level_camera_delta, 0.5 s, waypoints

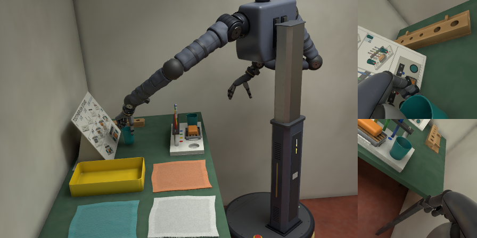R 302 766 2128, 0 100 0, -100 0 7, 96, tips 15 -12 123, 21 106 124, 4 106 125, -13 107 122, -28 104 102. L -331 822 1876, 0 100 0, 60 0 -80, 55, tips 15 -10 124, 24 -79 126, 6 -81 125, -10 -41 57, -22 -41 52. Base. Camera 906, -3 38 92, 100 7 0

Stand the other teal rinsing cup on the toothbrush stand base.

R500500500 L541480444500500500485t501491500i499505499m500505499r499499499l500500499 B500500500
